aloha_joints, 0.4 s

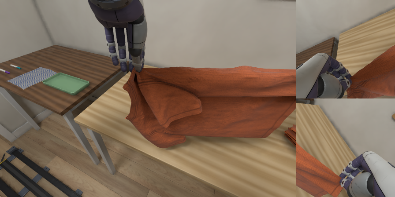R joints 105 70 -48 114 -86 110 -141, 408 -332 381, 0 0 -100, 100 9 0, 0, tips 17 47 121, 21 60 127, 4 54 125, -12 50 122, -28 52 109. L joints 138 30 -83 116 105 -100 91, 375 56 383, 0 0 -100, -100 -8 0, 0, tips 19 -50 121, 22 -61 127, 5 -52 124, -12 -49 122, -28 -52 109. Torso joints 572. Base. Camera 134 8 512, 75 7 -66, 10 -100 0
[2.417, 0.525, -1.446, 2.022, 1.830, -1.742, 1.594, 0.00, 0.019, -0.050, 0.121, 0.022, -0.061, 0.127, 0.005, -0.052, 0.124, -0.012, -0.049, 0.122, -0.028, -0.052, 0.109, 1.825, 1.222, -0.830, 1.998, -1.493, 1.925, -2.466, 0.00, 0.017, 0.047, 0.121, 0.021, 0.060, 0.127, 0.004, 0.054, 0.125, -0.012, 0.050, 0.122, -0.028, 0.052, 0.109, 0.572, 0.000, 0.000, 0.000]

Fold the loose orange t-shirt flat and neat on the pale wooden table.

[2.430, 0.515, -1.443, 1.983, 1.825, -1.760, 1.560, 0.00, 0.021, -0.081, 0.099, 0.019, -0.031, 0.113, 0.005, -0.042, 0.119, -0.012, -0.050, 0.122, -0.028, -0.052, 0.109, 1.908, 1.200, -0.900, 1.954, -1.488, 1.926, -2.474, 0.00, 0.021, 0.081, 0.099, 0.019, 0.030, 0.113, 0.005, 0.044, 0.119, -0.012, 0.050, 0.122, -0.028, 0.052, 0.109, 0.572, 0.000, 0.000, 0.000]
